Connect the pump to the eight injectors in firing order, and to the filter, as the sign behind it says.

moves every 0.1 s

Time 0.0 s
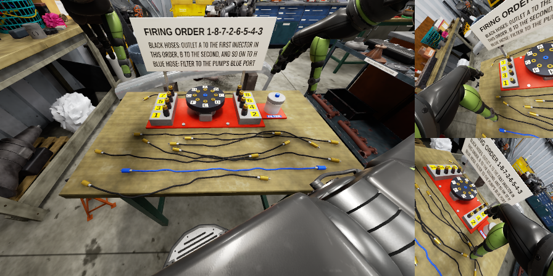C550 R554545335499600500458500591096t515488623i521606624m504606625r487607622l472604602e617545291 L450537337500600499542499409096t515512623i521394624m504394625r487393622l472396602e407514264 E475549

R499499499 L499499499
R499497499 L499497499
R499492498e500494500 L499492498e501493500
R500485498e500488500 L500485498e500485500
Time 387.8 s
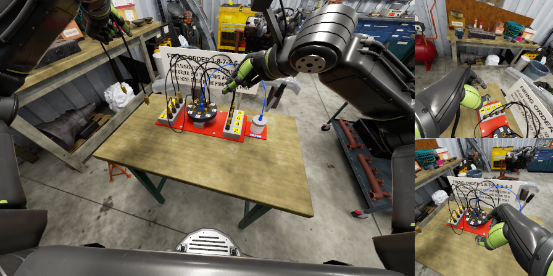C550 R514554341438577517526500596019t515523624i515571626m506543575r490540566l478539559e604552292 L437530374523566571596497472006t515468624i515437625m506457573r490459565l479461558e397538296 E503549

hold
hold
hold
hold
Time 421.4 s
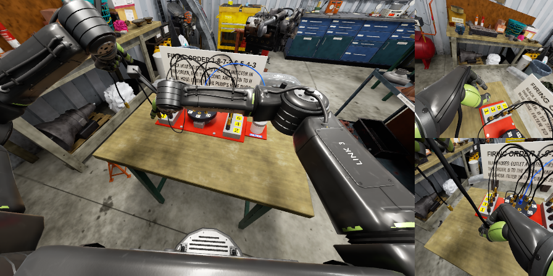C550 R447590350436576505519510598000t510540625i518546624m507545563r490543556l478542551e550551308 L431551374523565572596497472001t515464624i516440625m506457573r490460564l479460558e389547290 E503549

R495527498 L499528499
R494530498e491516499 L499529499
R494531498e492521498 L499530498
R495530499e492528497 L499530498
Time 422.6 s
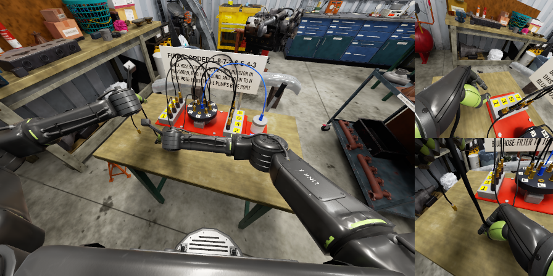C550 R441630349436576505519510598000t508551622i519538620m507546562r490543556l478542551e542582302 L431591372523565572596497472001t515464624i516440625m506457573r490460564l479460558e384563284 E503549

R507521495i503485491 L510520495
R510515495 L511515495
R510510495 L511509496
R508506496 L509506496t499505500i499497500m500500501r500500502l500500501
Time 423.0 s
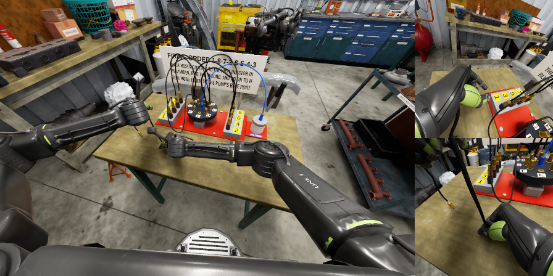C550 R444637347436576505519509598000t508551622i519538621m507546562r490543556l478542551e545588301 L435598371523565572596497472001t515465624i516440625m506457573r490460564l479460558e386566286 E503549

R506504497 L507504496t499506501
R505503497t509520491 L505503497t500506501
R504501498i503485490 L504501498
Rt509521490i503484490
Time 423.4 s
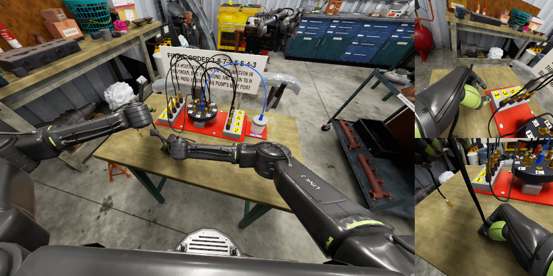C550 R446639347436576505519510598000t508551622i519538620m507546562r490543556l478542551e547589300 L437599370523565572596497472009t515471625i515438625m507456574r490460566l479460559e387568287 E503549

hold
Rt509518492i502488493
Rt508510497i501495498r500501500 Lt500500499
Rt508507498i501498499 Lt500499499
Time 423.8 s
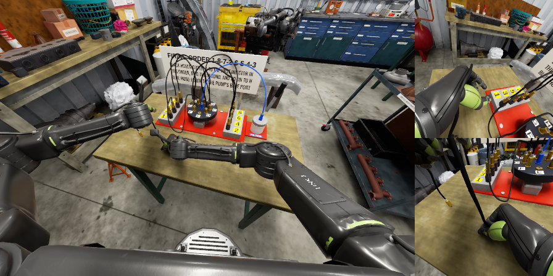C550 R446638347436576505519510598000t508551622i519539621m507546562r490543556l478542551e547589300 L437599370523565572596497472009t515471625i515438625m507456574r490460566l479460559e387568287 E503549

Rt507494501i498509502m500500502r500498502l501498503
Rt507481503i497523504m500497507r500499505l501497507 Lt500499500
Rt507480502i497526504m500498510r500498509l501498505 Lt500499500
Rt506476503i497524504l500499503
